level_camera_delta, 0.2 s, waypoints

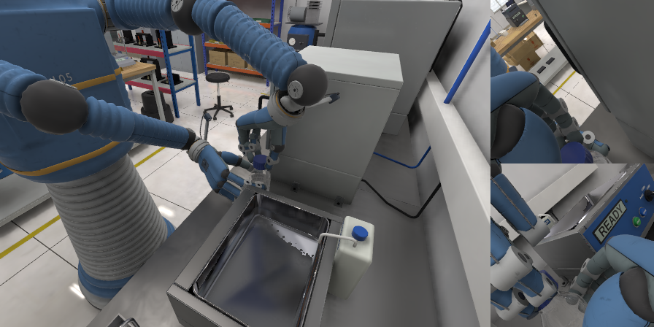R 50 515 593, 93 36 1, 1 0 -100, 67, tips 27 27 198, 37 120 200, 8 120 199, -21 118 194. L 58 424 594, -1 100 0, 64 1 -77, 39, tips 26 -40 198, 42 -105 200, 11 -105 199, -19 -68 90. Camera 590, 1 60 80, 100 -1 0

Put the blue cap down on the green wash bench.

R500500501499500500485t500526496i500485497m500491497r500497500 L501492500500501500485t502476494i498513497m500510496r500500500
